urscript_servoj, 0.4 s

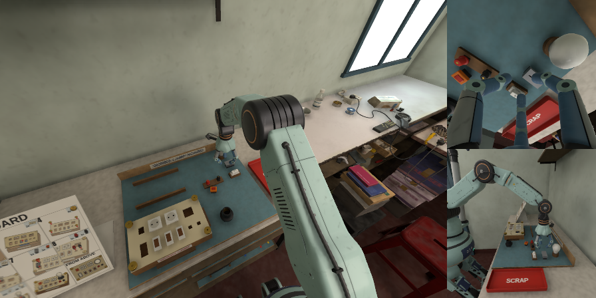R joints 4 45 74 1 53 73, 589 -41 87, -1 0 -100, 22 -98 0, 41, tips 0 -28 147, 25 14 147, -25 14 147. Torso joints 260. Base. Camera 50 180 732, 67 -26 -70, -36 -93 0
servoj([0.0670, 0.7792, 1.2878, 0.0139, 0.9294, 1.2759])
rq_move(182)
set_thumb([0.000, -0.028, 0.147])
set_index([0.025, 0.014, 0.147])
set_middle([-0.025, 0.014, 0.147])
set_torso([0.260])
set_base([0.000, 0.000, 0.0000])

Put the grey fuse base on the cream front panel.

servoj([0.0933, 0.8241, 1.2266, 0.0161, 0.9417, 1.4284])
rq_move(181)
set_thumb([0.000, -0.027, 0.147])
set_index([0.025, 0.015, 0.147])
set_base([0.000, 0.000, 0.0001])
